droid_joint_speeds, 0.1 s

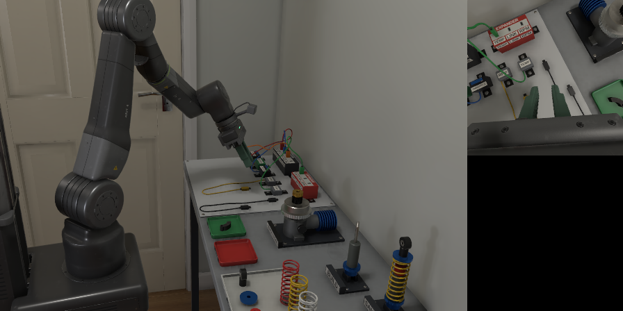R joints -38 28 102 -39 44 -88, 525 173 954, 43 -22 -87, -46 -89 0, 21. Torso joints 401. Base. Camera 67 -1015 1503, 30 87 -39, 95 -32 2

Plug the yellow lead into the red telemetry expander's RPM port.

[-0.32, 0.00, 0.80, -1.95, -0.46, 1.64, 0.81, 0.000, 0.000, 0.000, 0.00]
